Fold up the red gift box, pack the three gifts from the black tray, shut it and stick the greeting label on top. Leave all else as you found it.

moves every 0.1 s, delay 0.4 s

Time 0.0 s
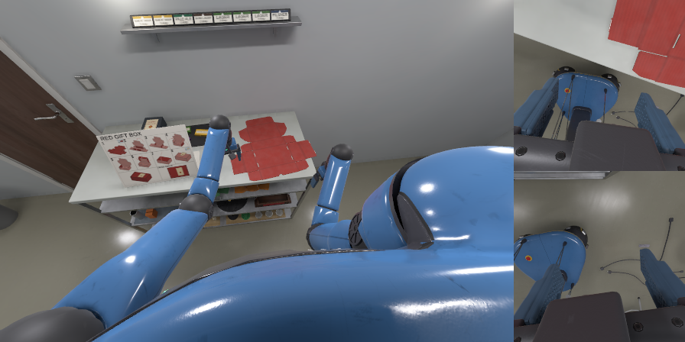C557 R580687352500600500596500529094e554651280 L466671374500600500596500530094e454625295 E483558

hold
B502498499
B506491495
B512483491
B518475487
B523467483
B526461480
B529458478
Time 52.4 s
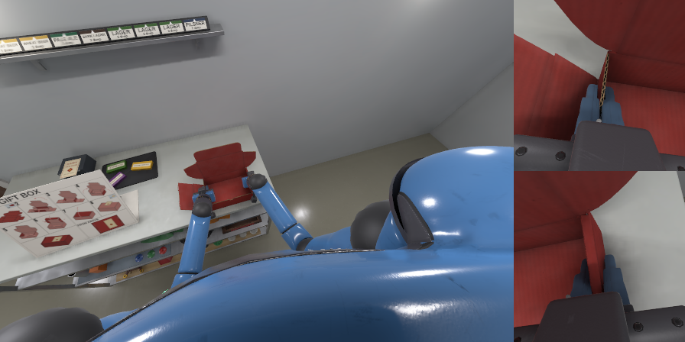C557 R488704367477582553595507530014e544652269 L433702353478563575596500528007e445653230 E483558

hold
R500500500500500500500
hold
hold
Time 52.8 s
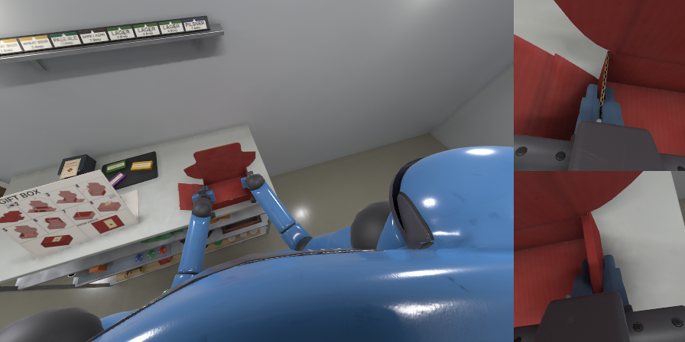C557 R488704367482582555595501530013e544652269 L432702352478563575596500528007e445653229 E483558

R500500500501500496500
R500501500503500492500
R501503500503500489500
R501504500504500488500
R501503500503501491500
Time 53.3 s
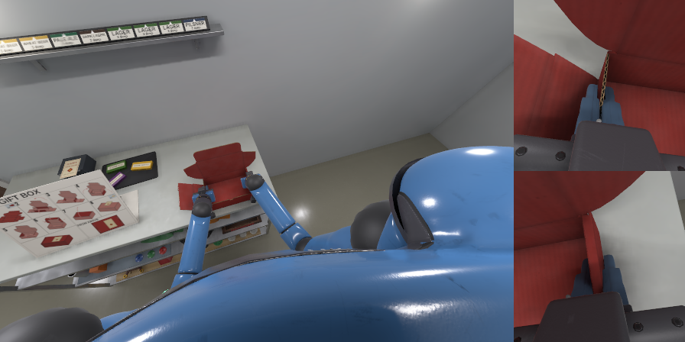C557 R488704367483582555595499530013e543652269 L432702353478563575596500528007e445653230 E483558

hold
hold
R500503499501501495506
hold
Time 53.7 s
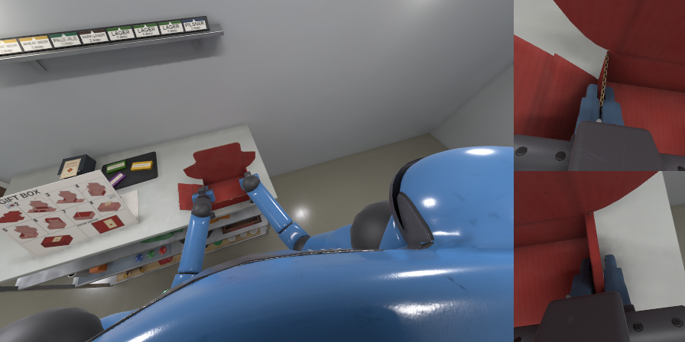C557 R489704368491581558595489531016e542652270 L432702353478563575596500528007e445653230 E483558

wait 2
R500502500
hold
R500501500
R501506500500500500500
R501512500500500501500
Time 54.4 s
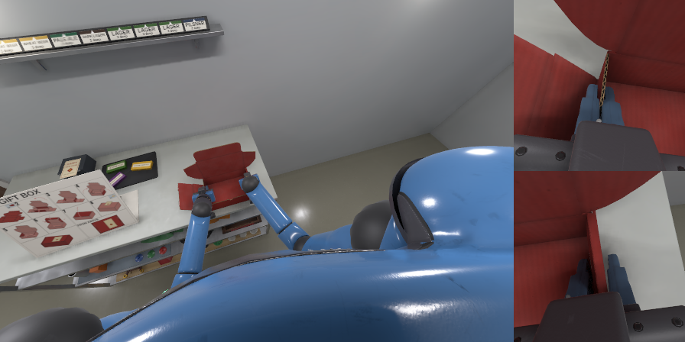C557 R489705367493581558594487530022e542652270 L432702353478563575596500528007e445653230 E483558

R502514500
R503517500
R503518501
R503517501
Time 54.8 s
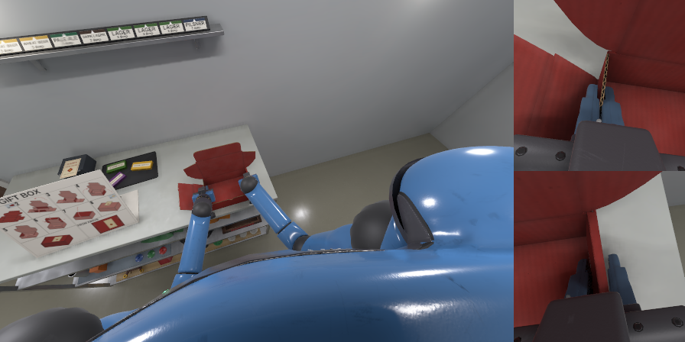C557 R489705368494581558594486530022e541652271 L432702353478563575596500528007e445653230 E483558

R503517501
hold
hold
R500511501500500508500 L499502502502501501510
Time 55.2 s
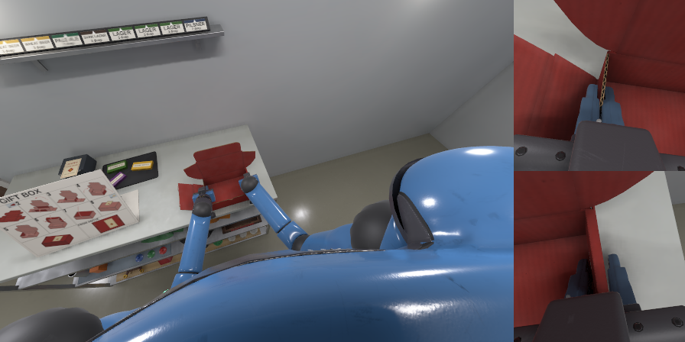C557 R489707368494582557594486530023e541652273 L432703353478563575596500529007e445653231 E483558

R498507500499501514500 L500500501
R500506501501501510500 L502486495
L504469488
L505460484502501500500
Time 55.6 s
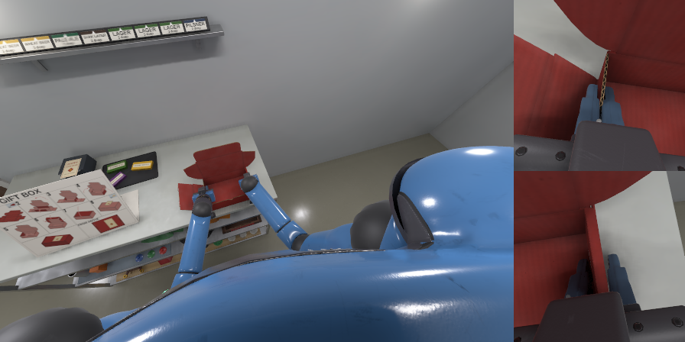C557 R489707368494583556594487530023e541652273 L432702353478563575596500529007e445653231 E483558

L504463485
L503478493
hold
R503508501
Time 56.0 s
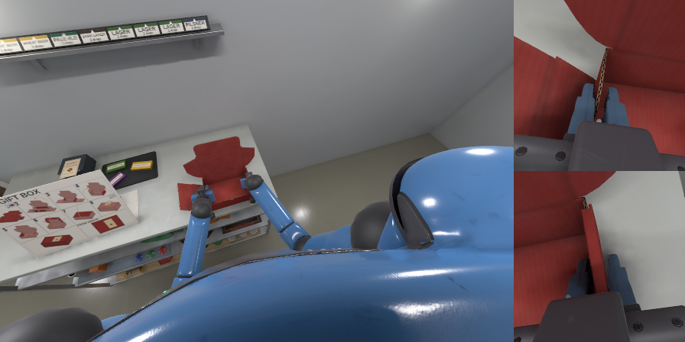C557 R488706367483583553595500530023e543652270 L433696350477562575596501528017e445653226 E483558

hold
hold
hold
hold
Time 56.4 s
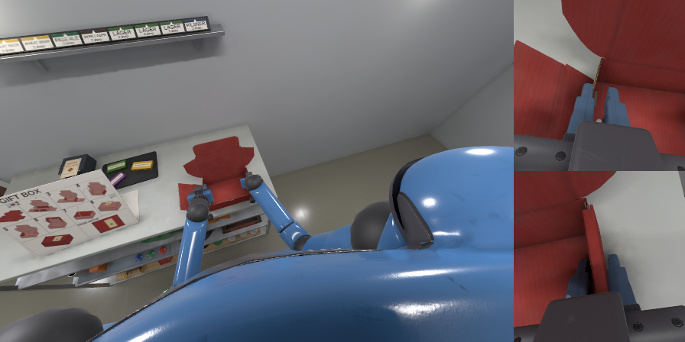C557 R488706368484583554596500530023e543652271 L435685346478561576596500528017e445652222 E483558

L501501503
hold
hold
hold
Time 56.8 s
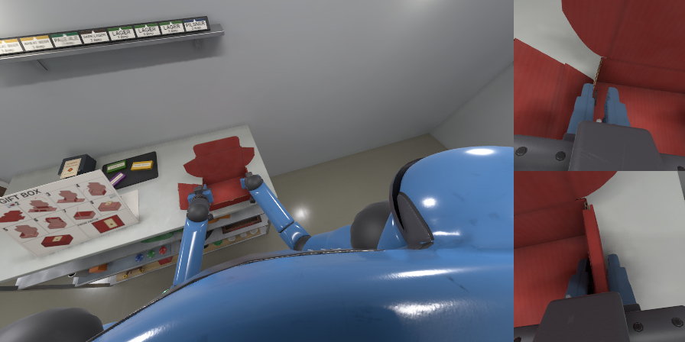C557 R488706368484583554596500530023e543652271 L435685346478561576596500528017e445652222 E483558

L479488494496498497540
L457477489492497494540
L447482490490499493540
L443493493490501494540
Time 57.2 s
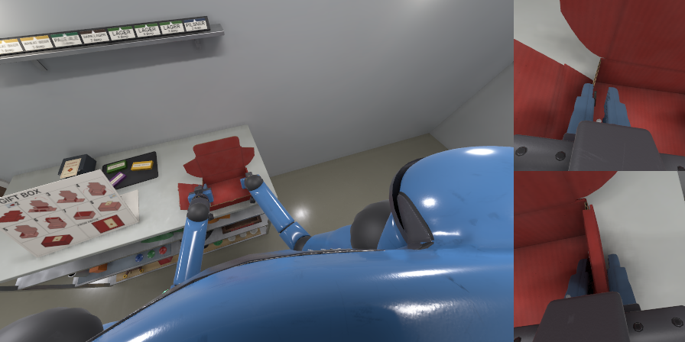C557 R488706367484583554596500530023e543652271 L435685346478561576596500528017e445652222 E483558

L440500494490500497540
L441506494489499500536
L453520494490498501500
L469530495492498501500
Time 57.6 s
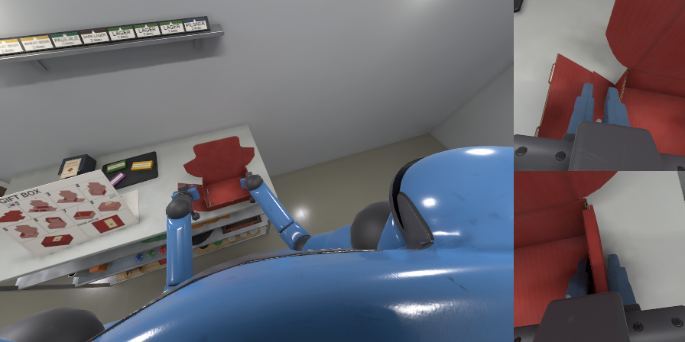C557 R488706368484583554596500530023e543652271 L420679342481570569595496530018e446652225 E483558

L485522497495498501500
L496508499
hold
hold
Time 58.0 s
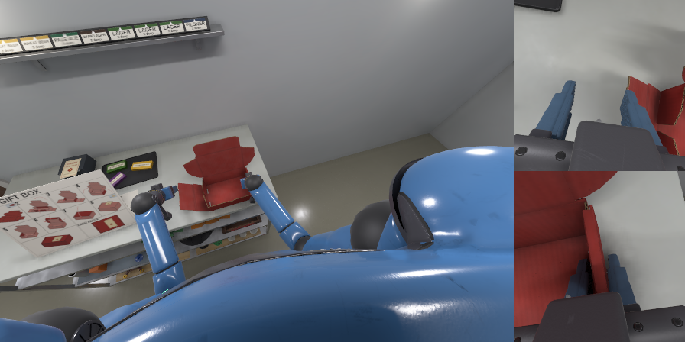C557 R488706367484583554596500529023e543652271 L396682339483580558595498531057e443653236 E483558

hold
hold
L478506499500502500500
L461514497500503500500
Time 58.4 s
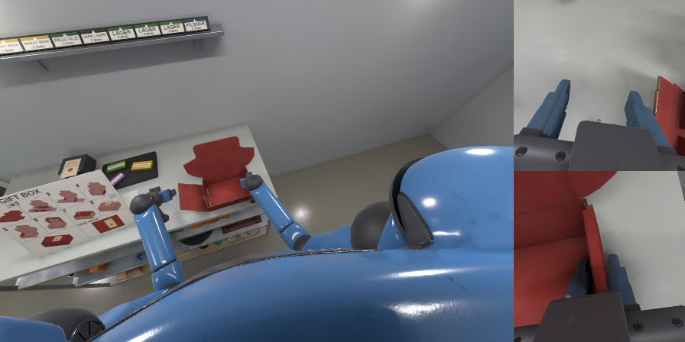C557 R488706368484583554596500529023e543652271 L392688338482582554595500532068e441652238 E483558

L478528500
L503539505
L510527505
L506509502
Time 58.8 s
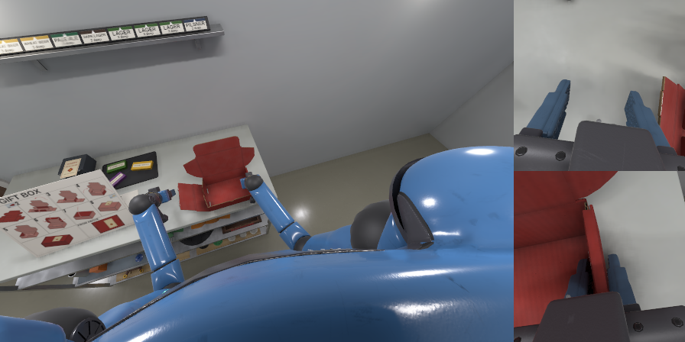C557 R488706368484583554596500529023e543652271 L388689337482582555595500531068e440652239 E483558

hold
hold
L509489504
L517478506
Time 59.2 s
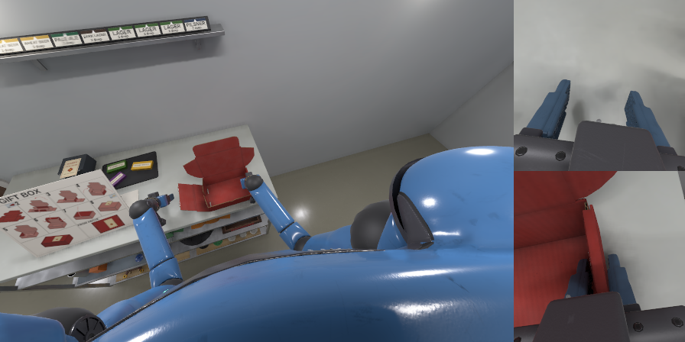C557 R488706367484583554596500529023e543652271 L384701338483582555595500530068e439652240 E483558

L520475506
L522475506
L522475507
L521477508
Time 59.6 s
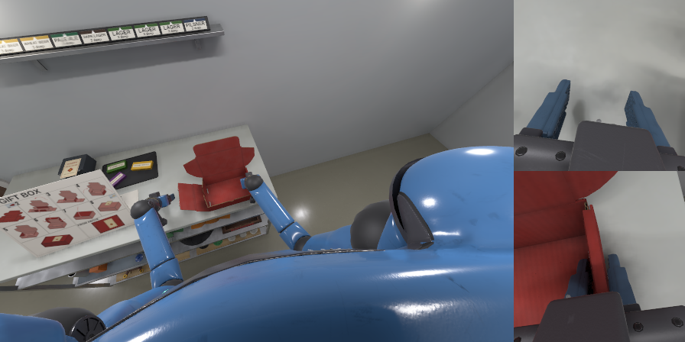C557 R488706368484583554596500529023e543652271 L386699338483582555595500530068e440652240 E483558

L522479509
L525481510
L527484510
L528486510
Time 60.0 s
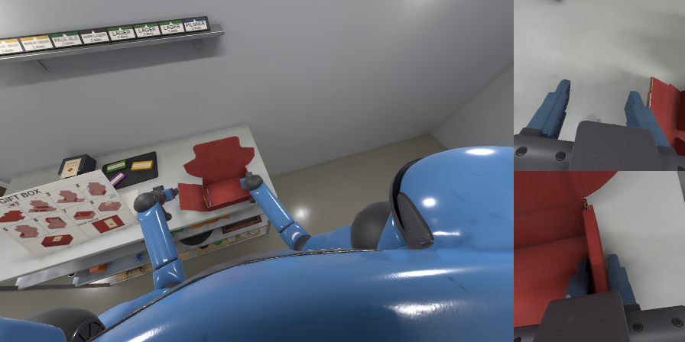C557 R488706368484583554596500529023e543652271 L395688340482582555595500530068e441652238 E483558

L530489511
L531493512
L531496511
L531499511
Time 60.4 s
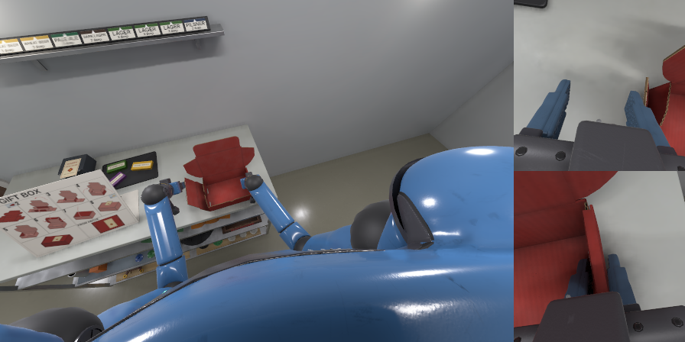C557 R488706368484583554596500529023e543652271 L406679344483582555595500530068e442652239 E483558

L530504511
L529510511
L527517510
L523523508
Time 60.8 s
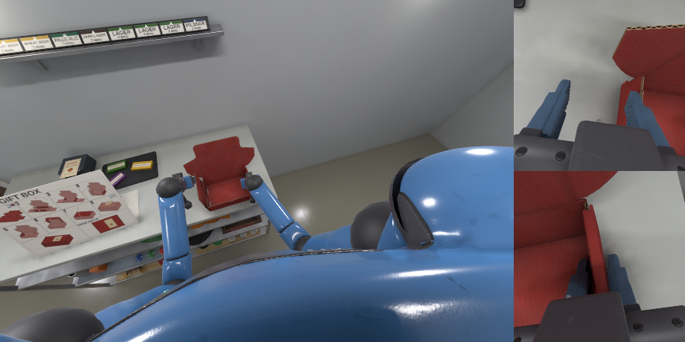C557 R488706368484583554596500529023e543652271 L419675348482582555595500530068e443652242 E483558

L516528506
L510531503
L502532501
L495533498
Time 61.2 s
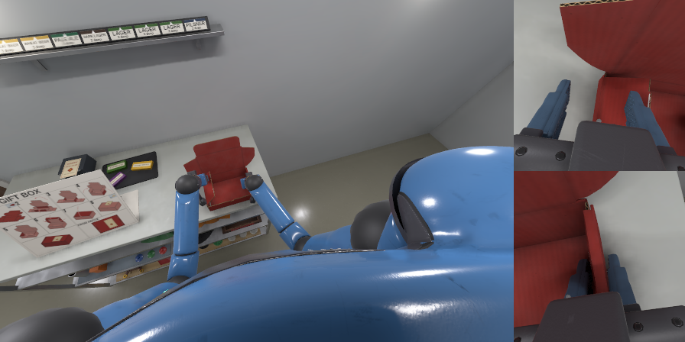C557 R488706368483583554596500530023e543652271 L432679352482582555595500530068e445652243 E483558

L494533493499500500500
L497531489
L499520492
L500508497
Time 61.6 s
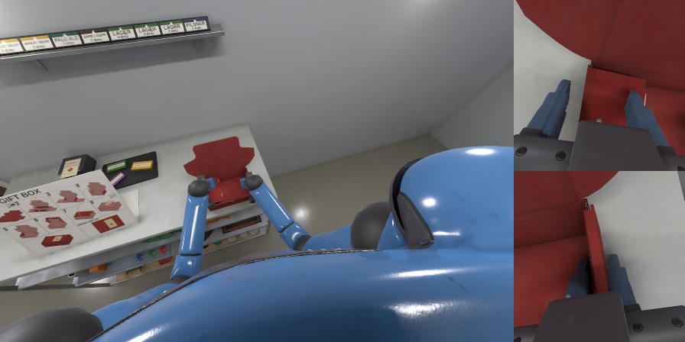C557 R488706368484583554596500529023e543652271 L436692354483582555595500530068e445652242 E483558

hold
hold
L499501501499500500460
L499501501499500500460
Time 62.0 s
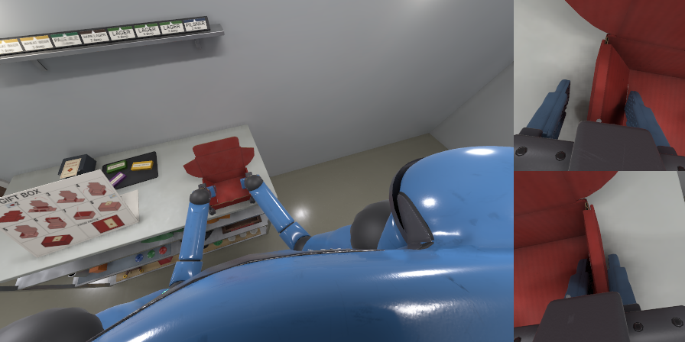C557 R488706368484583554596500529023e543652271 L435704350483582555595500530068e445652239 E483558

L500501501500500500460
hold
hold
L499500501500500501460
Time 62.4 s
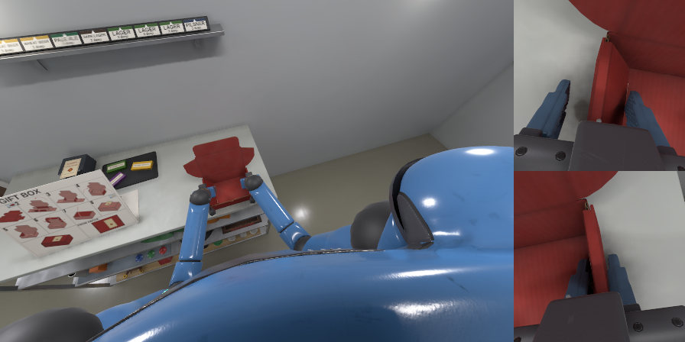C557 R488706368484583554596500529023e543652271 L435704350483582555595500530068e445652239 E483558

L499500501500500501460
hold
hold
hold
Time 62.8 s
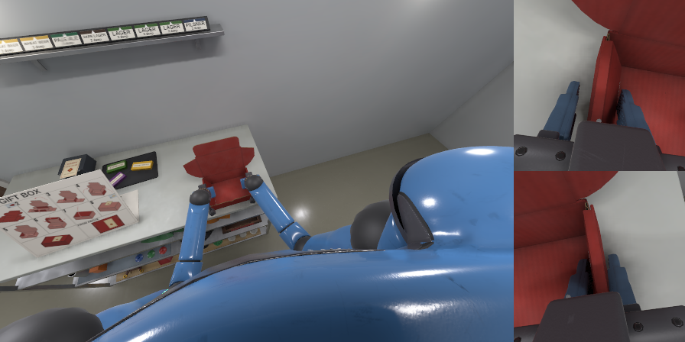C557 R488706368483583554596500529023e543652271 L435704350483582555595500530040e445652238 E483558

hold
L502500502
L502500502500501499500
L502500502501501496500
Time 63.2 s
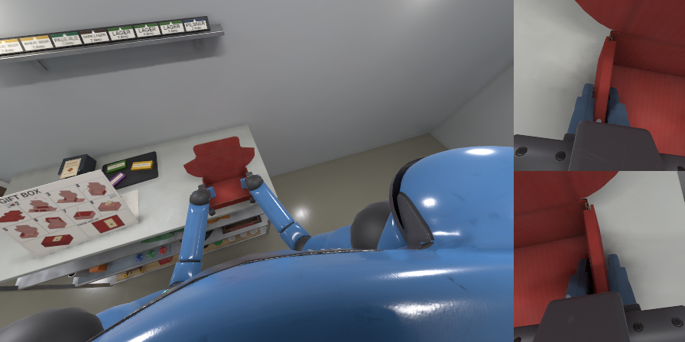C557 R488706368483583554596500530023e543652271 L434704350482582555595500530014e445652238 E483558

L503500502502500493500
L503499502502500491500
L503499502502501491500
L502499501501501496500
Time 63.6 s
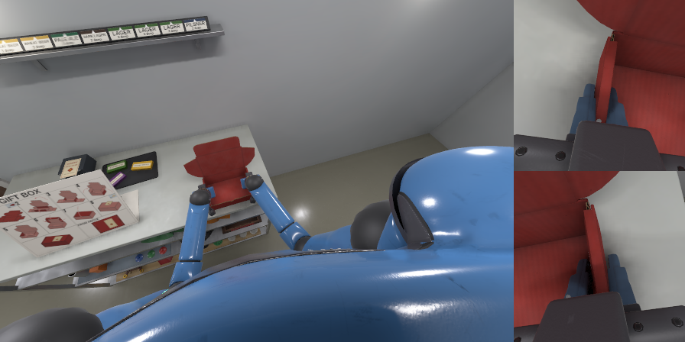C557 R488706368483583554596500530023e543652271 L434704350482582555595500531013e445652238 E483558

L501499501499501502500
L501499501498501504500
L501499501498500505500
hold
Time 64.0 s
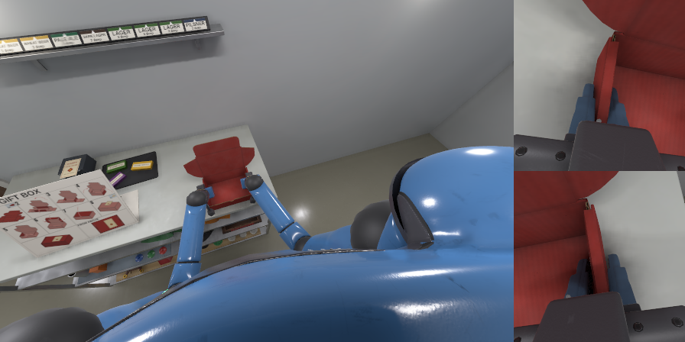C557 R488706367483583554596500530023e543652271 L435704350488582557595492531015e445652237 E483558

hold
hold
L501502501498501504500
L500503501497501508500
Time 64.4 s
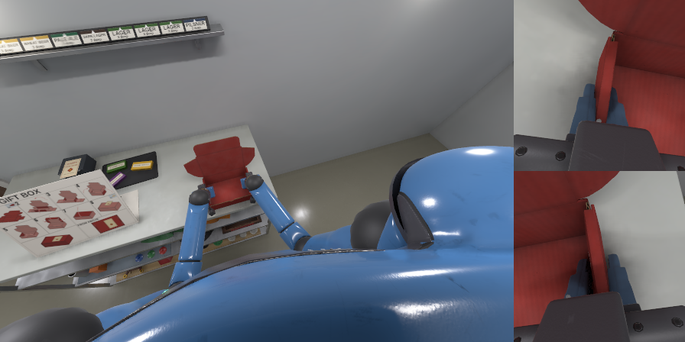C557 R488706368483583554596500530023e543652270 L434704350482582555595500531013e445652238 E483558

L500504500496500510500
L500504500496500512500
hold
hold
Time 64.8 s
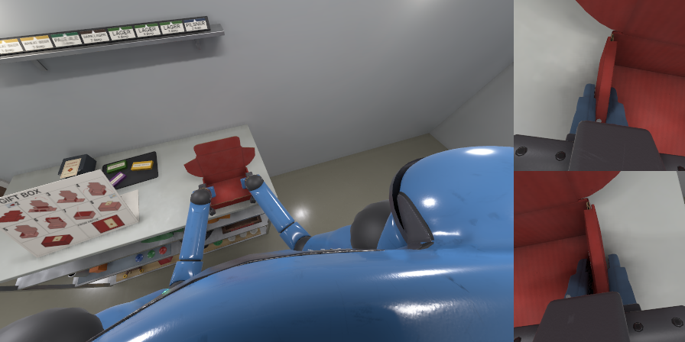C557 R488706368483583554596500530023e543652271 L434704350480582554595503530013e445652239 E483558

L501504501498499505500
hold
hold
L502504501498499504510
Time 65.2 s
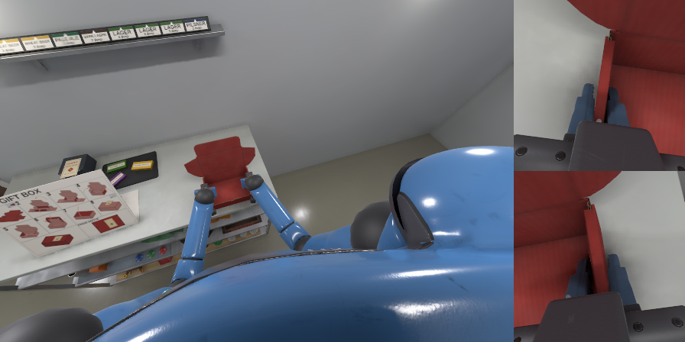C557 R488706368483583554595500530023e543652271 L434704350474581552595512530016e446652240 E483558

L502504501498499504506
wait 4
L499501500499500502500
L499501500499500501494
L501501501
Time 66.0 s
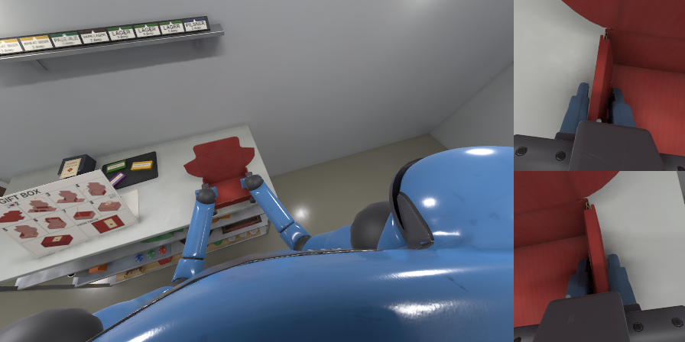C557 R488706368483583554595500530023e543652271 L434705350472581551594514530027e446652240 E483558

hold
R502508500502499500500 L501502501
R505507501504499493500 L500507501500500500500
R508507501505499487500 L500513500500500499500
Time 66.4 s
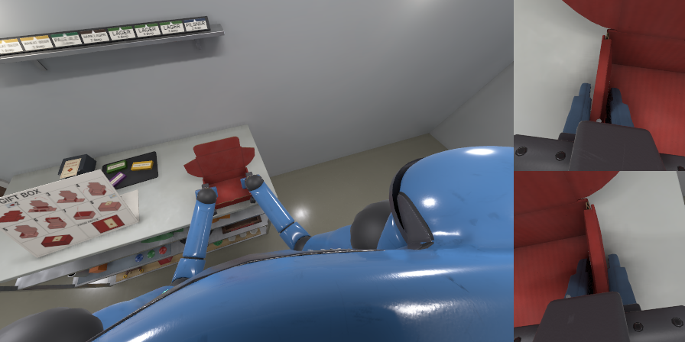C557 R488706368483583554596500530023e543652271 L434705350471581551594515530023e446652241 E483558

R508511501504500491500 L499516500
R507515501 L498518499
R507517501502501497500 L498519499
R507518501502501497496 L497520499
hold
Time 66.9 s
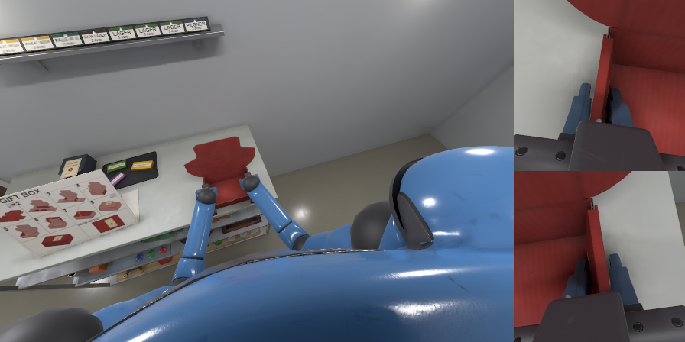C557 R489706368491582557594489531026e542652272 L434706351472581552595514530023e446652241 E483558

hold
hold
R499503504499500500500 L499502504500500500500
hold
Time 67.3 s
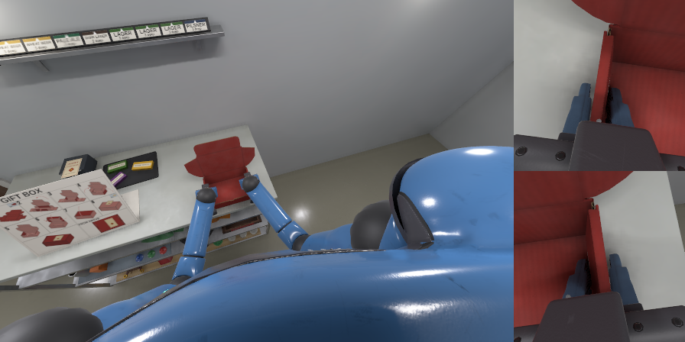C557 R489706369491582557594489531026e541652273 L433707352473582550595513530023e445652244 E483558

L499502506
hold
hold
R502501500502500501540 L500502501504500499540
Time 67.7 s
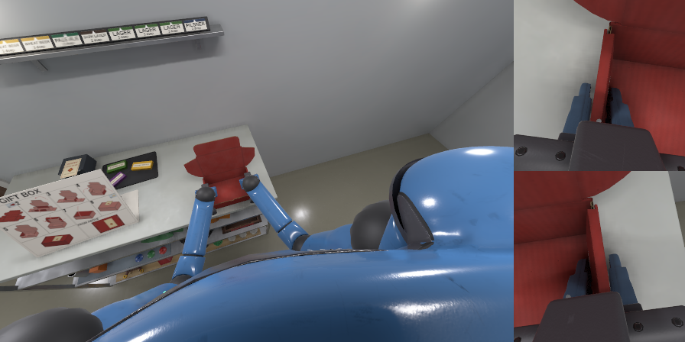C557 R489706368490583556595490531024e541652272 L434706350474584548595512529023e445652243 E483558

R502498501502500503540 L500499502507500497540
R501485500501500505540 L500486501507499495540
R500469500500500507539 L500470500505500493540
R500458499500500505500 L500458499503500495540
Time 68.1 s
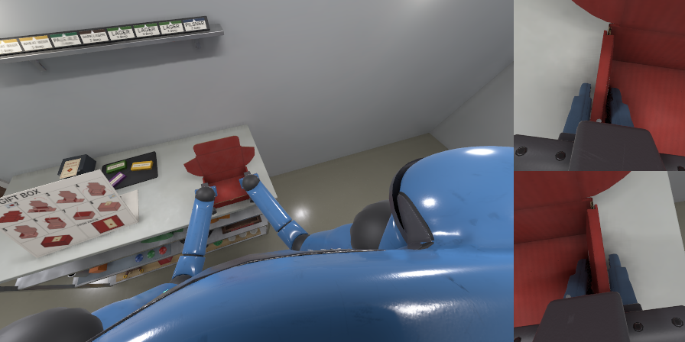C557 R488706369490583556595490531024e541652272 L434706351474583549595512529022e445652243 E483558

R502455498 L499455497501500499533
R512459497 L492459490
R524467495 L484466482
R536479491 L475479472
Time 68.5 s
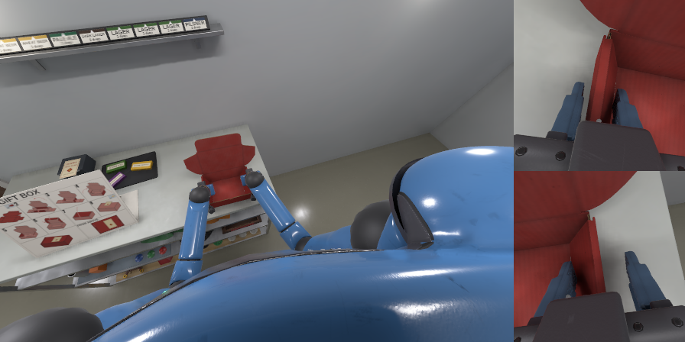C557 R489697368484581556595498531064e543652269 L434697350481581555595501530044e445652238 E483558

R546488489 L469489464
R550493488 L467494461
R546494488 L469495464
R528497493 L480497478
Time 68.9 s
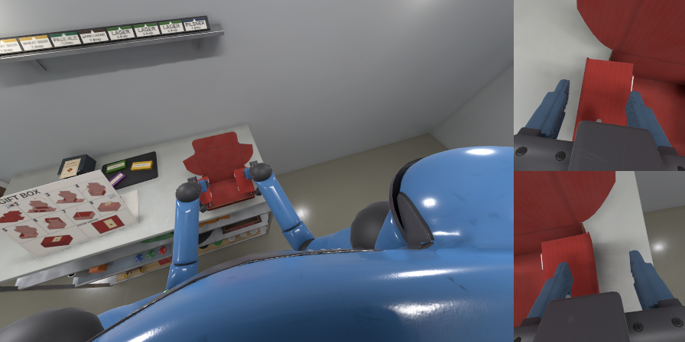C557 R496680366483581556595499531070e545652267 L429680345482581556595501530070e445652236 E483558

R509500499
L499501501500500500500
hold
hold
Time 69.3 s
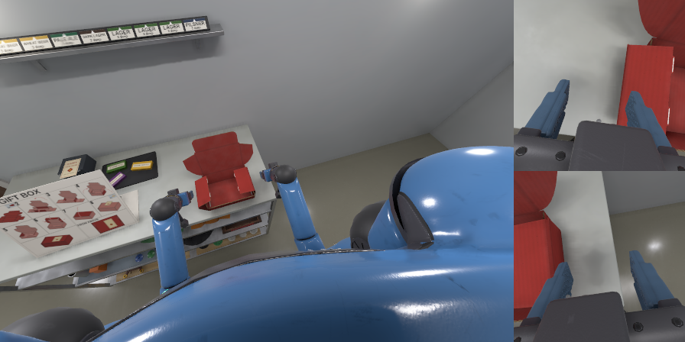C557 R516676361483581556595499531070e550653257 L416677329482581556595501530070e447652224 E483558

hold
hold
R501500499 L500500499
R501500499 L499500498
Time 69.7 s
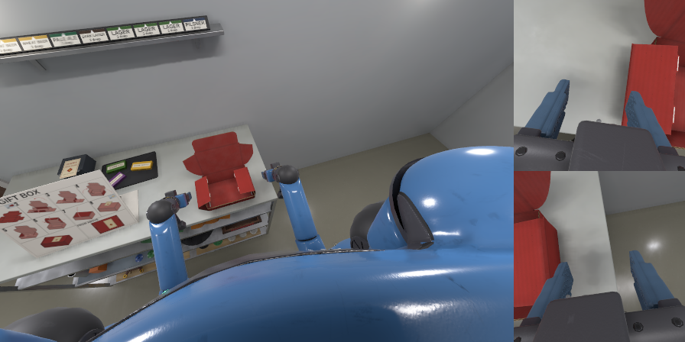C557 R517677361483581556595499531070e550652255 L415677328482581556595500530070e448652222 E483558

L499500498
hold
hold
R485503505498500505492 L504503510502500493492
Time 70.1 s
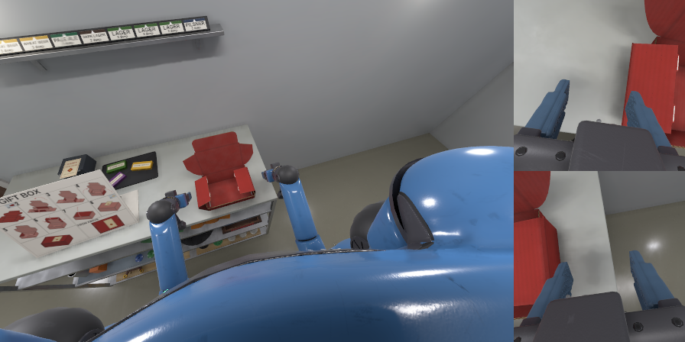C557 R517677361483581556595499531070e550652256 L415677328482581556595501530070e447652222 E483558

R470505511496500510500 L508506521504500486500
R465506514496500512500 L509507526504500484500
R465507514496500512500 L508507526505500484500
R466506513496500512500 L508506525505500484500
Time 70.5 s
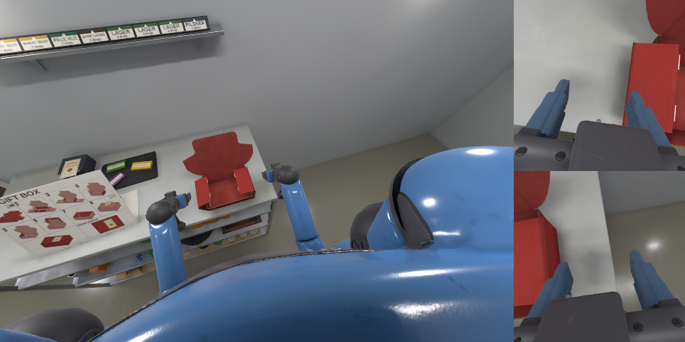C557 R516677361482581555595500531070e550652256 L415677328483581556595499530070e448652222 E483558

R467506511496499513500 L509506524505501484500
R469510508496499512500 L509507523505501484500
R472515506497500510500 L509511521505500484500
R478523501498500507500 L508520515504500487500
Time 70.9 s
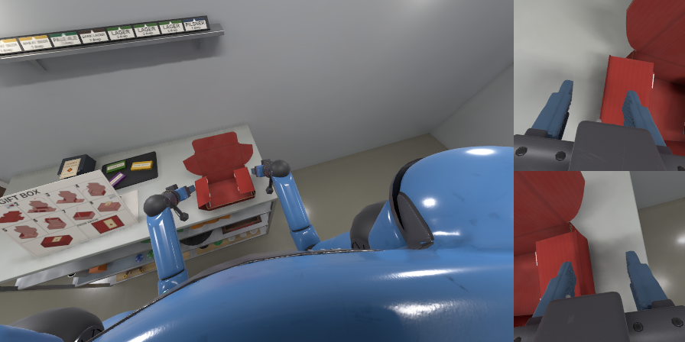C557 R501680367468580550594518530062e548653264 L419680339502578562592474529062e446653229 E483558

R485528497499500504500 L508527508502500492500
R491518497 L512519504501500499500
R496505497 L517506504500500504500
R498500498 L519500504498500506500
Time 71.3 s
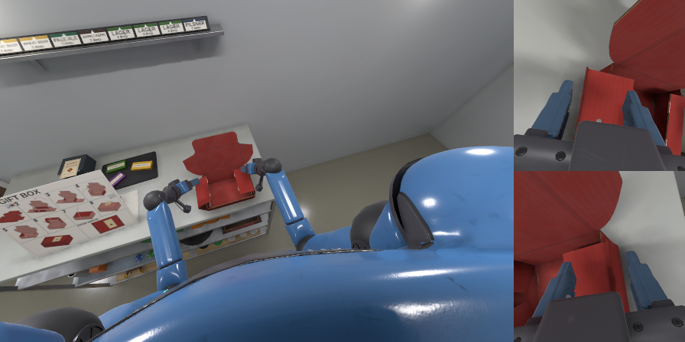C557 R488685371455577546589535528062e545652271 L423685350521571567583451526062e442652237 E483558

L518499505498500506500
R498501499 L518500506498500507500
R497501499500500499500 L517502506497500508500
R498502499501500495500 L511503503496500510500
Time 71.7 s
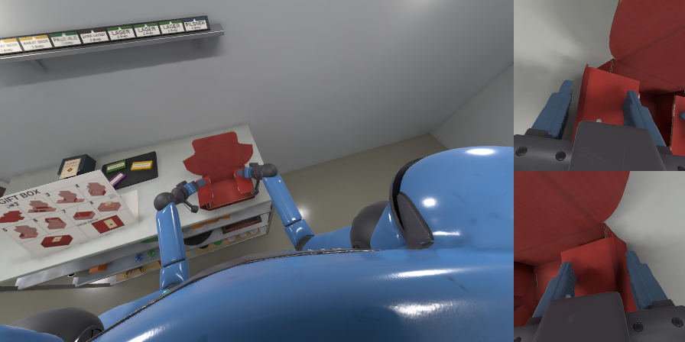C557 R484692370454576546588537528062e545652270 L429691352521571568583450526062e443652237 E483558

R498503500503500490500 L505504501496500512500
R498505499504500487500 L502505500496500513500
R498505499504500487500 L501507500495500513500
R498506500504500487500 L500509500495500513500
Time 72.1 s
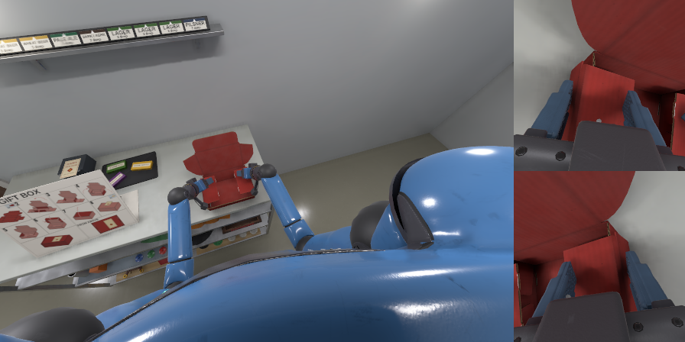C557 R483692369455576546589536528062e544652270 L436692355512575565588461528062e443652238 E483558

R498508500503500487500 L499511500494500514500
R499511501503500488500 L498516499494500514500
R501515502502500490500 L495522498494500513500
R505517501501500494500 L490529494494500508500
